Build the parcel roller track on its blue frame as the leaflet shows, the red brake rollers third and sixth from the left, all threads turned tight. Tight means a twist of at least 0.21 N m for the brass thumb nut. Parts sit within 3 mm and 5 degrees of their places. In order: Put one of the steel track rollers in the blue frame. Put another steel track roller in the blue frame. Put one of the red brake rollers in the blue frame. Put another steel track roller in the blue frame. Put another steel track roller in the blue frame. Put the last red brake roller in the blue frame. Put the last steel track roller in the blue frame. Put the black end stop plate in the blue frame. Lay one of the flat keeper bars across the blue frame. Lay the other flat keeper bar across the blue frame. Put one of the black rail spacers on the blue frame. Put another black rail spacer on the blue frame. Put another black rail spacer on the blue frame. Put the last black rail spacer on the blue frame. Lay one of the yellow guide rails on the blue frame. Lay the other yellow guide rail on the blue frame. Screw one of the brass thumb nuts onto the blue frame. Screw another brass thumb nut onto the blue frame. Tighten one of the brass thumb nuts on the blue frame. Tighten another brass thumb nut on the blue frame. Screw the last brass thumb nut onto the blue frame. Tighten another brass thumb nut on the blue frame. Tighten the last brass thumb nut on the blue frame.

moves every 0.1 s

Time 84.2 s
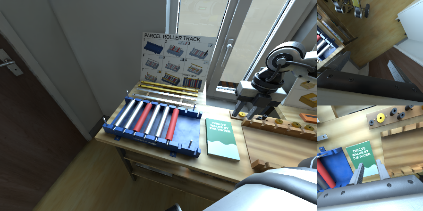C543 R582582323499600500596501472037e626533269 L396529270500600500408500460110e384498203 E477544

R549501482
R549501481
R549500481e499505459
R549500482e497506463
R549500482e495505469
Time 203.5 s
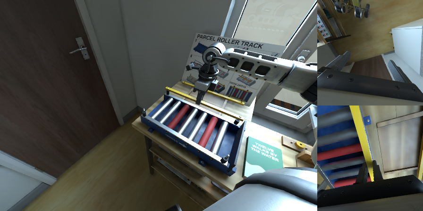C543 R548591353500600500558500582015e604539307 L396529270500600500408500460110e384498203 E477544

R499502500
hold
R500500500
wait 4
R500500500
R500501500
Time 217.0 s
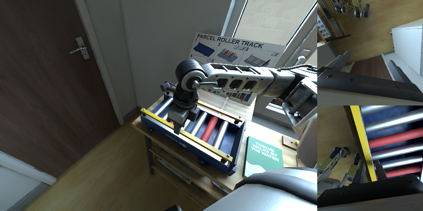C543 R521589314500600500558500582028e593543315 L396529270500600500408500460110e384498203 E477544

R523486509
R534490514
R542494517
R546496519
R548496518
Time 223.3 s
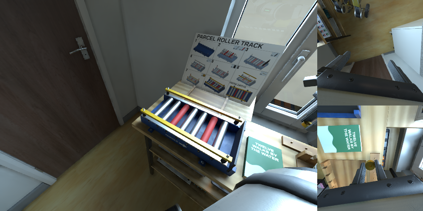C543 R623580312501600500531500595027e625517240 L396529270500600500408500460110e384498203 E477544

R447500511500467501500
R447500511500467501500e504507519
R447500511500467501500e504509525
R447500511500467500500e504508529
R447500511500467500500
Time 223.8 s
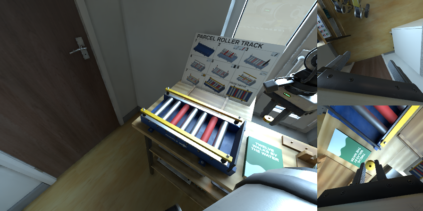C543 R594580317501600500468500595027e627520251 L396529270500600500408500460110e384498203 E477544

R448500511500467501500
R448500511500467501500
R447500511500467500500
R447500511500467500500
R447500511500467501500
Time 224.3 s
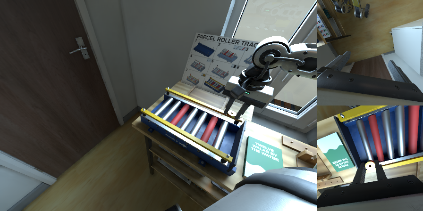C543 R565580323500600500418500557027e624526277 L396529270500600500408500460110e384498203 E477544

R448500511500467501500
R448500510500467500500
R447500510500467500500
R447500511500467500500e461513548
R447500511500467500500e456509544
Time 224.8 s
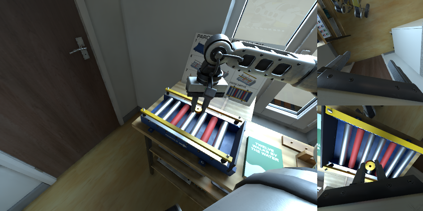C543 R536580328501600500400501496027e606536306 L396529270500600500408500460110e384498203 E477544

R447500511500467501500e455508538
R447500510500467501500
R448500511501467501500
R448500511500467500500
R448500511500468500500
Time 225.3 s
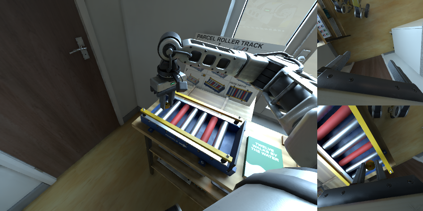C543 R507580334501600499422500438027e579539323 L396529270500600500408500460110e384498203 E477544

R449501510501469501500
R453503509501471501500
R464505508500479501500
R475508506500487501500
R487508503
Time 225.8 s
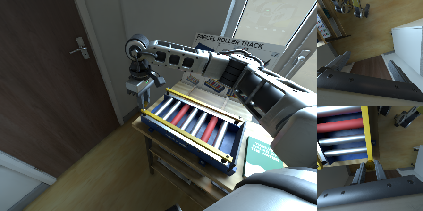C543 R486582338500600500453500412027e558540328 L396529270500600500408500460110e384498203 E477544

R496505501500499500500
R499502500500500500500
hold
hold
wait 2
R500501501500498500500
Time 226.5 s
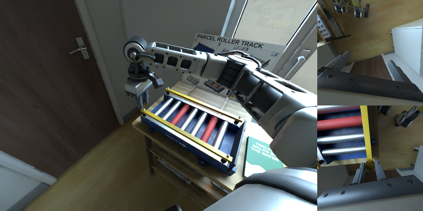C543 R486583338500600500453500412027e556540328 L396529270500600500408500460110e384498203 E477544

R500502501500495500500
R500504500500492500500
R500505500500490500500
R500507500500491500500
R500508500500493500500
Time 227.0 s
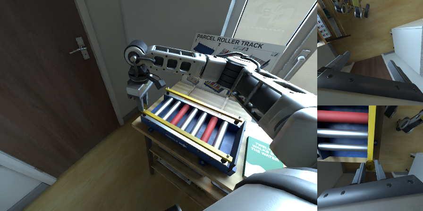C543 R486586338500600500467500406027e556541328 L396529270500600500408500460110e384498203 E477544

R501508500500496500500
R500506500
R500504500
R500503500
hold
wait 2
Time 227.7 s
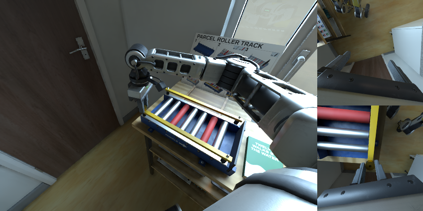C543 R486588338500600500470500405027e557542328 L396529270500600500408500460110e384498203 E477544

R500503500500511500500
R500503500500525500500
R500503500500538500500
R500503500500547500500
R500503500500551500500
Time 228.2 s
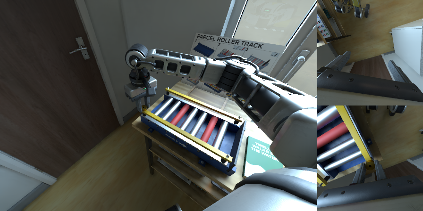C543 R486588338500600500420500440027e557543327 L396529270500600500408500460110e384498203 E477544

R500503500500552500500
R500503501500552500500
R500503501500552499500
R500503501500552499500
R500503501500552500500
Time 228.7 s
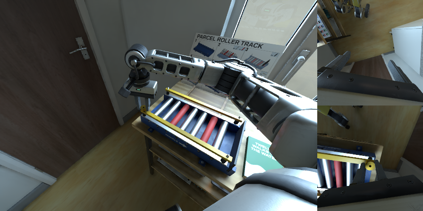C543 R486588338500600500405500532027e556545327 L396529270500600500408500460110e384498203 E477544

R500503501500552500500
R501503500500552500500
R501503500500553500500e500501500
R501503500500553499500
R501503500500552499500e500500500
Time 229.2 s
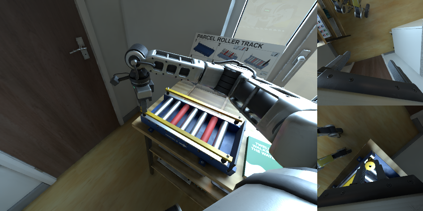C543 R486588338500600500474500597027e556546327 L396529270500600500408500460110e384498203 E477544

R501503500500552500500
R501503500500552500500
R501503500499552499500
R501503500499552499500e500496501
R501502500500552500500
